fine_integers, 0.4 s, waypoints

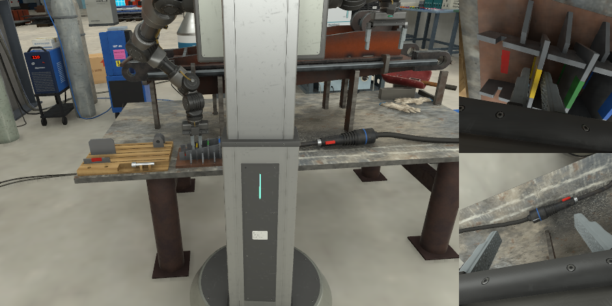R 356 -462 463, 0 0 -100, 0 100 0, 110. L 356 275 48, 0 0 -100, 13 -99 0, 18. Base. Camera -1046 3 678, 90 8 -42, 8 -100 -4
35552,-46166,46333,-5,-31414,-9,11000,35597,27463,4763,-31320,-1986,15,1810,0,0,0

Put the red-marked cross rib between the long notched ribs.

35563,-46147,46329,-6,-31413,-12,11000,35609,27455,5442,-31320,-1984,34,2161,3,7,3
